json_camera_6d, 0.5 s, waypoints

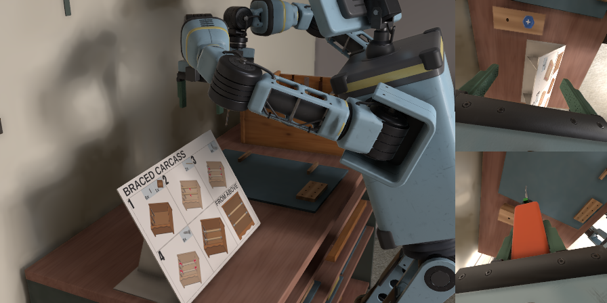R 16 -204 1698, -8 97 23, 98 3 19, 42. L -72 -123 1463, 1 93 36, 85 18 -50, 110. Base. Camera 750, -2 -93 -36
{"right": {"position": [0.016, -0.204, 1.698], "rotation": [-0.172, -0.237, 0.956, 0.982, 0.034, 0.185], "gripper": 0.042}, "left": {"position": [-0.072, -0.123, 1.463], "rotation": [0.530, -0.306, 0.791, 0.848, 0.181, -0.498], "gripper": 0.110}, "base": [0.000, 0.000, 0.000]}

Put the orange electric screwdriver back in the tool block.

{"right": {"position": [-0.112, -0.117, 1.618], "rotation": [0.401, -0.039, 0.915, 0.907, 0.157, -0.391], "gripper": 0.032}, "left": {"position": [-0.071, -0.122, 1.463], "rotation": [0.530, -0.306, 0.791, 0.848, 0.181, -0.498], "gripper": 0.110}, "base": [0.000, 0.000, 0.000]}
